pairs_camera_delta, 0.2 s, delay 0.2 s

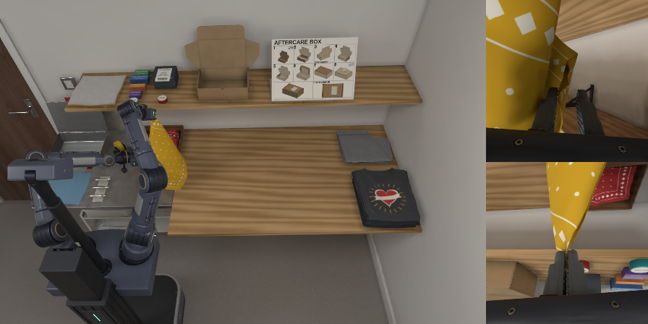R -426 -206 1672, 18 3 98, -98 4 18, 2. L -487 -45 1905, 87 -15 47, -44 -67 60, 21. Base. Camera 2449, -3 -66 -75

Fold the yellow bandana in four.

R: position x=+0 y=+0 z=+0 rotation rx=+0.0 ry=+0.0 rz=+0.0 grip=-2 | L: position x=+0 y=+3 z=+4 grip=-21
